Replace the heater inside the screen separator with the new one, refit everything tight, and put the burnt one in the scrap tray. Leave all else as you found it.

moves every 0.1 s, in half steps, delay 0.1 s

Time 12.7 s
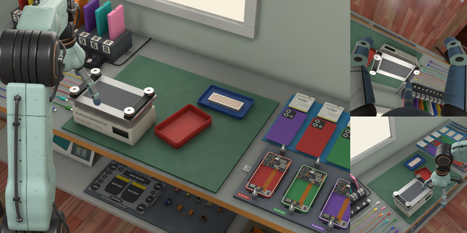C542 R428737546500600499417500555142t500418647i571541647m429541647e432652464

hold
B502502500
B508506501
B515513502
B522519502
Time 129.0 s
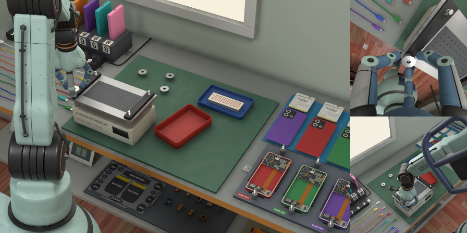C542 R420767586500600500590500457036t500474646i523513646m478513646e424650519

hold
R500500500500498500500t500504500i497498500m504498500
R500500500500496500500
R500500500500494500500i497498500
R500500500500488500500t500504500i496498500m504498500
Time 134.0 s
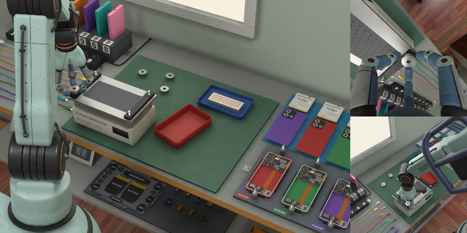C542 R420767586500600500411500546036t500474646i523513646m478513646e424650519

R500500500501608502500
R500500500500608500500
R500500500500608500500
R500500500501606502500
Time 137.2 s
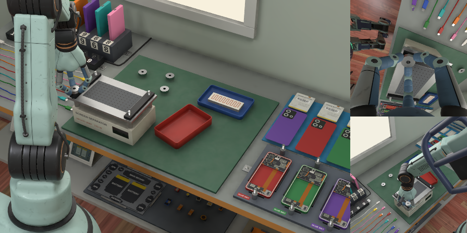C542 R420767586500600500548500588023t500480645i517509646m483509646e424650519

R500498500500390500500
R500500500500394500500
R500498500499392498500
R500498500499392498500
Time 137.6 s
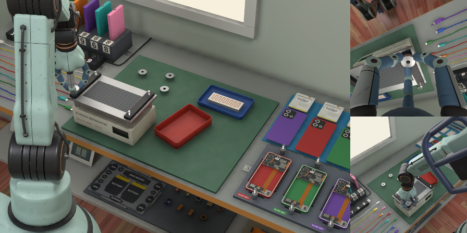C542 R420767586500600500467500595023t500480645i517509646m483509646e424650519

R500500500500392500500
R500498500500390500500
R500498500499392498500
R501500502501392497500
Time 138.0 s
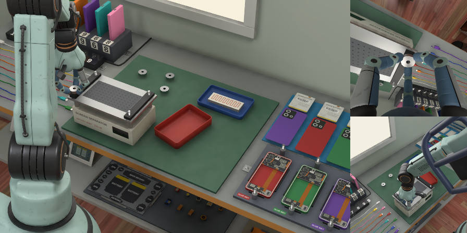C542 R420767586500600500408500540023t500479645i517509646m483509646e424650519

R501498502500392500500
R501498502500392500500
R501498502502392499500
R501496502502392499500
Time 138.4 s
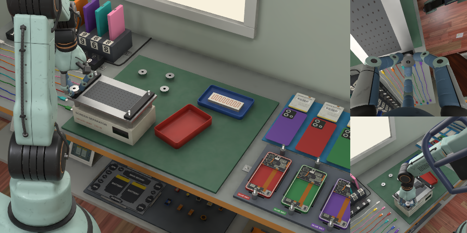C542 R420767586500600500408500460023t500480645i517509646m483509646e424650519

R499496503501394497500
R499494503501396497500
R499494503500410500500
R499494503500428500500
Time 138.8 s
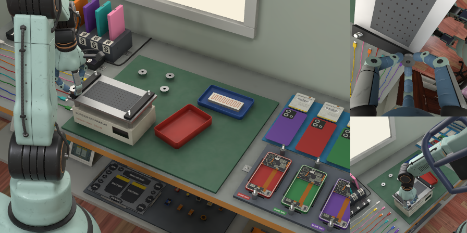C542 R420767586500600500464500407023t500480645i517509646m483509646e424650519

R499494503500460500500
hold
R498494501503498501500
hold
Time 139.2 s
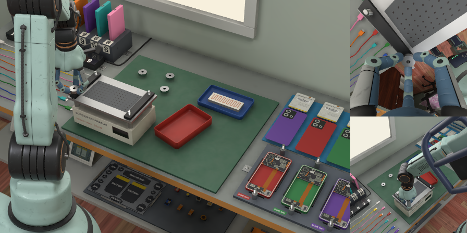C542 R420767586500600499488499401023t500480645i517509646m483509646e424650519

hold
R499498503500502500500t500508497i488494494m513495494
R499500503500508500500t500503499i496498498m504498498
R498500501500532500500t500499500i501500500m499500500
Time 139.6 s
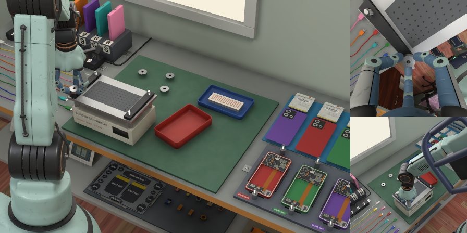C542 R420767586500600500487500401024t500480645i518510646m483510646e424650519

R498500501500558500500t500496500i503501500m497501500
R498500501500582500500t500496500i503502500m496501500
R500500500501600502500
R500500500501608502500t500499500i502502500m497501500
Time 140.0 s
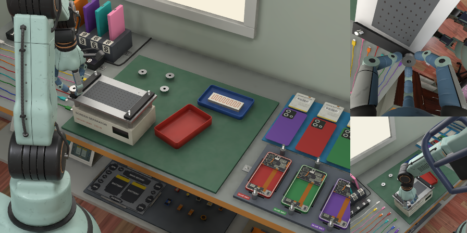C542 R420767586500600500434500425032t500476646i521511647m480511646e424650519

R500500500500610500500t500499501m498502500
R500500500500608500500t500499501
R500500500501610502500i501501500m499501500
R500500500501608502500t500499500
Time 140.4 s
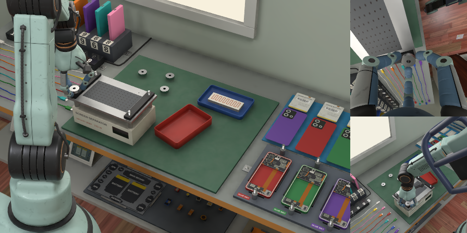C542 R420767586500600500400500498035t500475646i522512647m478513646e424650519

R500500500498608501500
R500500500498610501500
R500500500500608500500
R500500500501608502500
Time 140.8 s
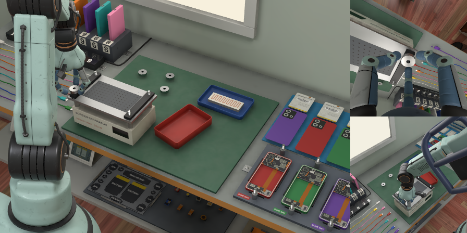C542 R420767586500600500431500572036t500474646i523513647m477513647e424650519

R500500500501606502500
R500500500500590500500
R500500500500570500500
R500500500500538500500
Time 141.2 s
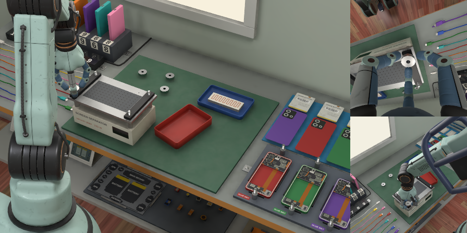C542 R420767586500600500492500600036t500474646i523513647m477513647e424650519

R500500500500512500500
hold
hold
Rt500504500i495498500m504498500
R502500499500498500500
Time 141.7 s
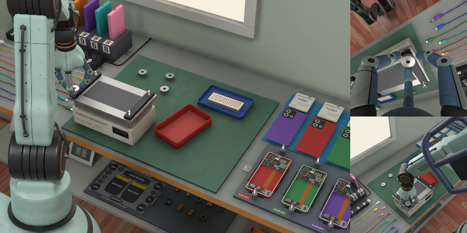C542 R420767586500600500497500600035t500474646i522513647m478513647e424650519

R502500499500494500500t500504500i495498500m504498500
R500500500500488500500t500504500i495497500m504498500
R500500500500472500500t500504500i496497500m504498500
R500500500500452500500t500499500i500499500m502499500
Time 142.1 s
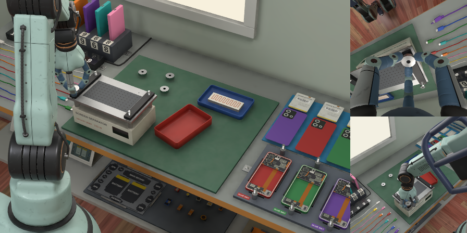C542 R420767586500600500486500599026t500478647i517511647m481510647e424650519

R500500500500432500500t500504498i494496497m507497497
R500500500500414500500t500509496i488492493m513494494
R499500498500408500500t500513494i483489490m517491490
R499500498499406498500
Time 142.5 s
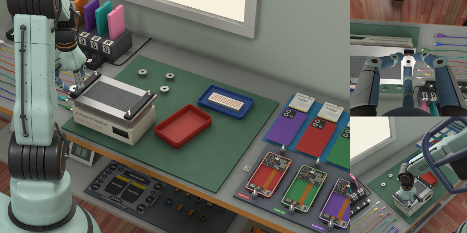C542 R420767586500600500432500574023t500480646i517510646m483509646e424650519

R499500498499406498500
R499500498500406500500m515493492
R500500500500406500500
R500500500499406498500
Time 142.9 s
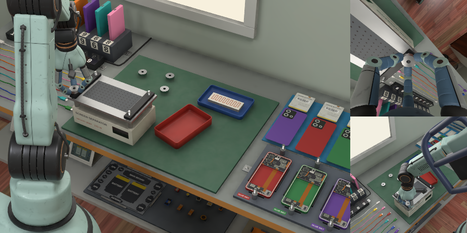C542 R420767586500600500401500511023t500480646i517510646m483508646e424650519

R500500500499406498500
R500498500500408500500
R500498500500408500500
R500496500502408499500
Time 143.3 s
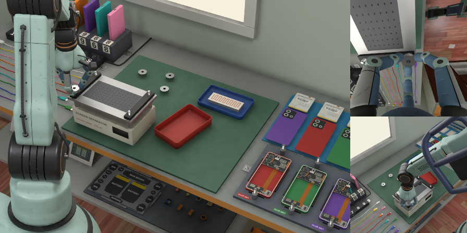C542 R420767586500600500418500443023t500480646i517510646m483508646e424650519

R500496500502406499500
R500496500500408500500
R500498500499418498500
R500498500499434498500
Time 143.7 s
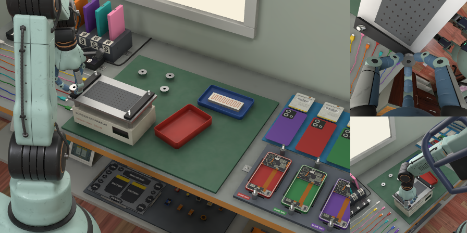C542 R420766586500600500472500404023t500480646i517510646m483508646e424650519

R500498500500462500500
hold
hold
hold
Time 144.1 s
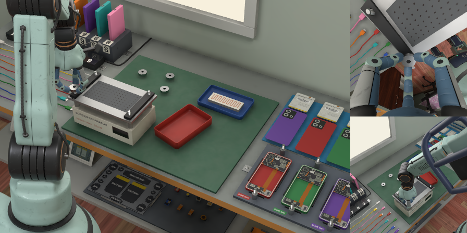C542 R420766586500600500488500401023t500480646i517510646m483508646e424650518

R500484500t500509496i485492492m513495494
R505470504t500508497i487493494m511496495
R519470517500506500500t500507497i488494494m510497496
R534476534500516500500i489494495
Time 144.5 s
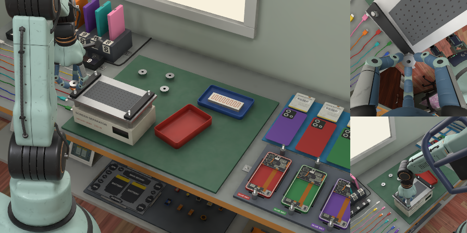C542 R422761587500600500486500401023t500480646i517511647m483509646e424649517

R553486551500528500500t500506498i490494495m509497497
R567494564500540500500
R576496572500556500500m508497497
R578496576500568500500t500506498i491495496
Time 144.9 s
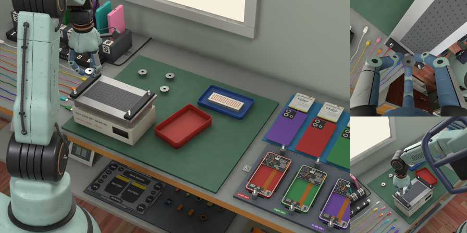C542 R435759601499600500457499410024t500480646i517511647m482509646e427653527

R581496577502574499500
R578498576502576499500t500505498
R574508573500570500500
R569524567499562498500
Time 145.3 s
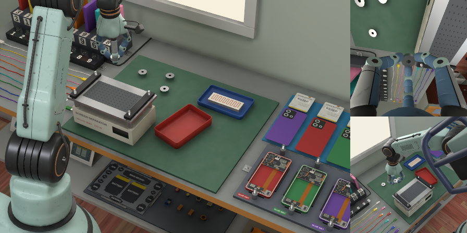C542 R452759618499600500416499446024t500480646i517511647m482509646e434662541

R553556551501552497500
R532584530502538499500
R518604515502522499500
R507608508502510499500
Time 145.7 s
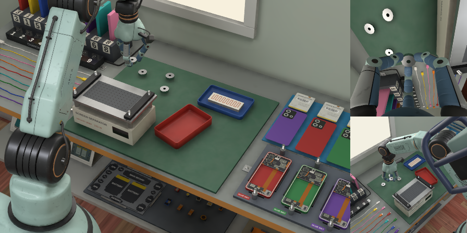C542 R461775626500600499403499474024t500480646i517511647m482509646e439674553

R505602504
R504588503
R500566500
R500540500
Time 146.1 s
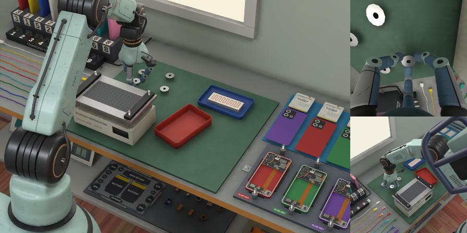C542 R462795627500600500403500476024t500480646i517511647m482509646e442682560

R500520500
hold
R499504498
hold
Rt500504498i493497497m506498498
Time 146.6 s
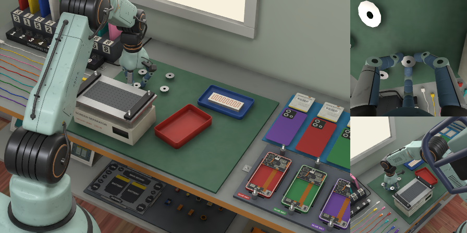C542 R462797627500600500403500476024t500480646i517511647m482509646e442683560

Rt500501499i498499499m502499499
Rt500499500i501500500m499501500
Rt500497500i503501500m497502500
Rt500495500i504502500m496503500
Rt500489500i511505500m491506500
Rt500492500i512506500m490507500
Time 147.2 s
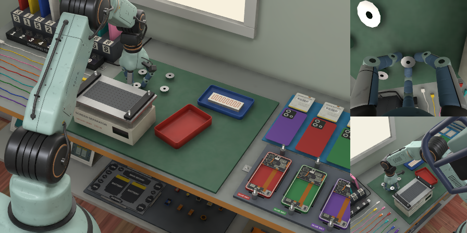C542 R462797627500600500403500476033t500474646i520512646m479512646e442683560

Ri512506500m490506500
R500498500t500499501i509505501m493505501
R499484498i506503501
R497466499i500500501m501500501
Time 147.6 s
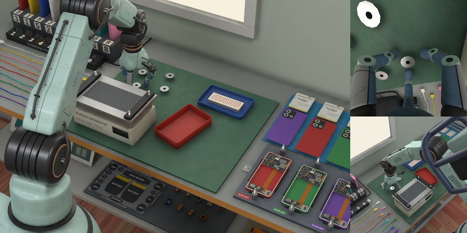C542 R462796626500600500403500476053t500469647i532518646m469518647e442682560

R496440497500504500500i496498500m503498500
R496416497500510500500i495497500m504497500
R494400497500518500500
R489394492500528500500
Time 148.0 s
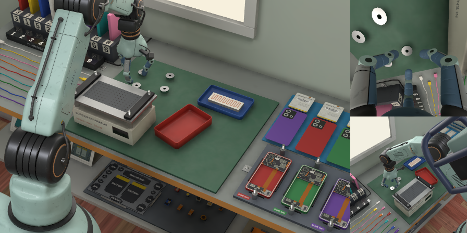C542 R461779626500600500401500483047t500469647i528516647m472516647e439674553

R473404480500538500500
R454424466498548501500
R434456450498554501500
R422488440500554500500
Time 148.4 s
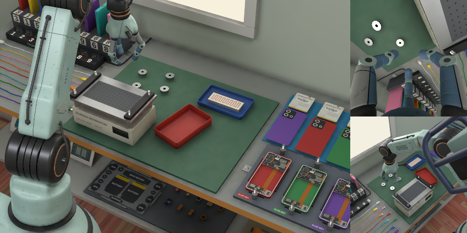C542 R451762618500600500402500518046t500469647i527516647m473515647e433663542

R418502438501550502500
R418504438499542503500
R422506440498528501500
R429506445498518501500
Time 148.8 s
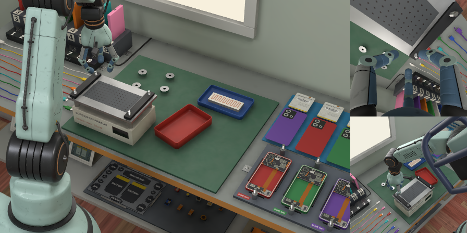C542 R434763605501600500412501547046t500469647i527516647m473515647e427655531

R446504459499510503500
R465504474
R484502488
hold
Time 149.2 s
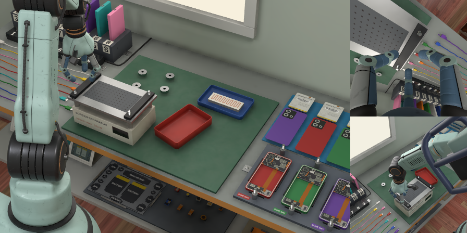C542 R425764598500600500414500551046t500469647i527516647m473515647e425653527

hold
hold
R502516499
R502530499500502500500
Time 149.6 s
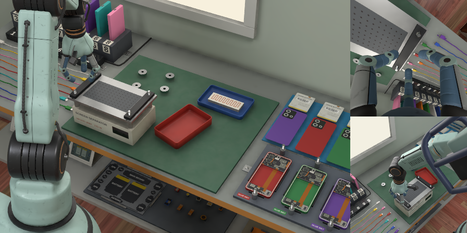C542 R425765598500600500414500551046t500469647i527516647m473515647e425653527

R502532499
R502528499
R501516497
hold
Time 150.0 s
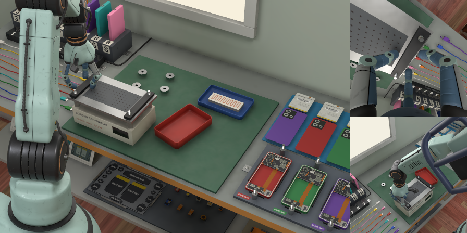C542 R425771598500600500414500552046t500469647i527516647m473515647e425655530

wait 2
Rt500512500i490494500m510494500
Rt500503499i497498499m504498499
Rt500507498i492495497m509495497
Rt500503497i493495496m506497496
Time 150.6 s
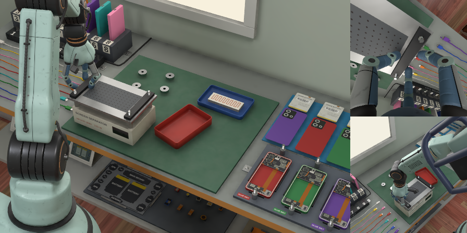C542 R425771598500600500414500552036t500475646i523515647m478512647e425655530

hold
Rt500505499i494495498m504497499
Ri497497499
R500500500i499498500
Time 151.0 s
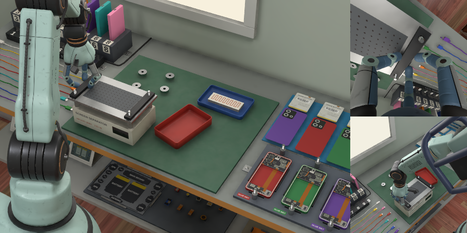C542 R425771598500600500414500552027t500476645i517511644m483511644e425655530

Rt500505499i498498500m503496499
Rt500506499
Rt500506498i497497499m503495498
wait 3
R500494500
R500480500i498496499m502494499
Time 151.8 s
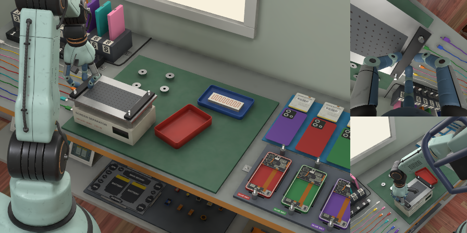C542 R425771598500600500414500552026t500477646i517511645m483511645e425655530

R500466500
R500458500
R506458506
R517464518500498500500
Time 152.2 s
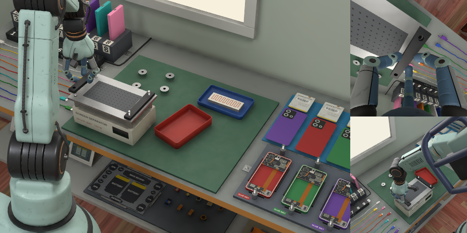C542 R426763598500600500414500552026t500477646i517511645m483510645e425653526

R534476534500496500500
R551490552500494500500
R563500566499492498500
R572502572499490498500
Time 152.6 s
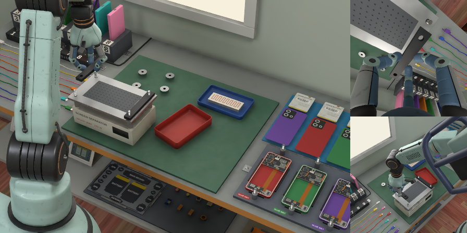C542 R434759607500600500413500548026t500476646i516511645m483510645e428656533

R575502575500488500500
R573502574502486499500
R573502574502484499500
R569504572502482499500t500507498i500497499m502494498
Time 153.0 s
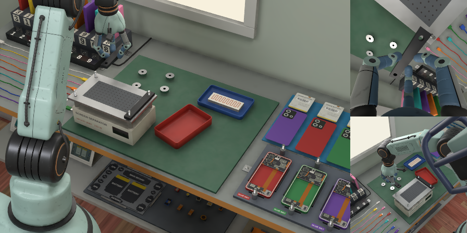C542 R450759623500600500408500539026t500476646i516511645m483510645e434667547

R561522562502482499500
R545550544501486497500
R525570525501488497500
R508578510502490499500
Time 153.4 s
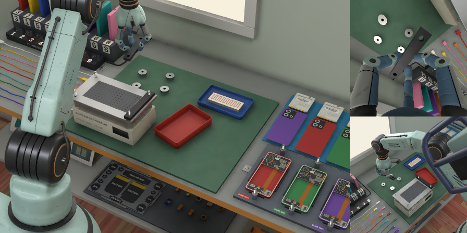C542 R462767635500600499404500528026t500476646i517511645m482509645e440679558

R501578502502492499500
R499578498500494500500
R499574498i500496500m502495498
R499566498
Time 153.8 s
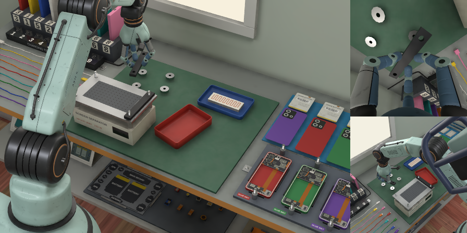C542 R463784636500600499403500522026t500476646i517511645m482509645e441685562

R500548500502500499500
R500530500
R500516500
hold
